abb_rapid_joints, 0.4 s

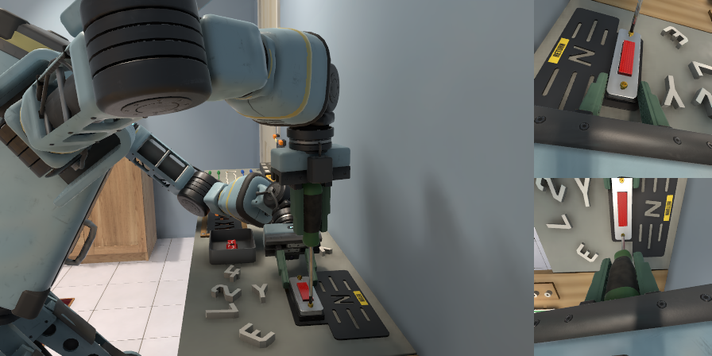R joints -24 118 56 118 -76 81 136, 444 -314 161, 2 1 -100, 100 8 2, 29. L joints 74 0 -60 79 -103 54 -45, 458 -214 20, -10 -86 -50, -99 12 -1, 42. Torso joints 378. Base. Camera 235 -927 381, 22 95 -22, 97 -23 -1
T_ROB_R: MoveAbsJ [-23.9,118.4,56.2,118.0,-75.7,81.1,135.7], vmax, fine, tool0;
T_ROB_R: g_MoveTo 28.8;
T_ROB_L: MoveAbsJ [73.8,-0.5,-60.4,78.9,-103.3,54.1,-44.8], vmax, fine, tool0;
T_ROB_L: g_MoveTo 41.6;
Set_torso [378.0];
Set_base [0.0,0.0,0.0];

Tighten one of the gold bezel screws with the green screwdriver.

T_ROB_R: MoveAbsJ [-24.9,117.7,58.7,118.2,-75.8,82.9,97.7], vmax, fine, tool0;
T_ROB_R: g_MoveTo 0.0;
T_ROB_L: MoveAbsJ [74.0,-0.5,-60.4,79.0,-103.2,54.3,-44.7], vmax, fine, tool0;
T_ROB_L: g_MoveTo 30.0;
Set_torso [377.0];
Set_base [-0.1,-0.1,0.0];
